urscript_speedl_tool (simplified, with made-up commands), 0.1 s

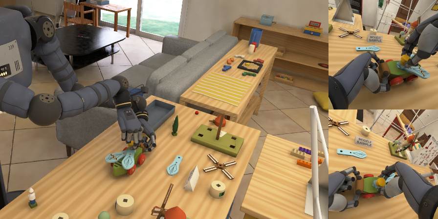R -44 686 950, -1 100 0, 54 0 -84, 28, tips 15 24 125, 24 67 126, 6 65 126, -10 41 66, -22 39 60. L -20 753 1001, -35 60 -72, -90 0 44, 25, tips 17 -21 107, 17 -78 109, 6 -45 62, -10 -43 56, -22 -42 51. Camera 781, 6 49 87, 99 -11 0

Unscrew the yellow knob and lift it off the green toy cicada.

right: speedl(in_tool([0.002, 0.007, 0.001, 0.03, 0.03, -1.15]), a=5)
right: rq_move(229)
right: set_thumb([0.000, 0.036, -0.014])
right: set_index([-0.005, -0.020, -0.006])
right: set_middle([0.000, -0.019, -0.009])
right: set_ring([0.000, 0.000, -0.016])
right: set_little([0.004, 0.000, -0.015])
left: speedl(in_tool([0.000, 0.000, 0.000, 0.00, 0.00, 0.00]), a=5)
left: rq_move(227)
left: set_thumb([0.000, 0.000, 0.000])
left: set_index([0.000, 0.000, 0.000])
left: set_middle([0.000, 0.000, 0.000])
left: set_ring([0.000, 0.000, 0.000])
left: set_little([0.000, 0.000, 0.000])
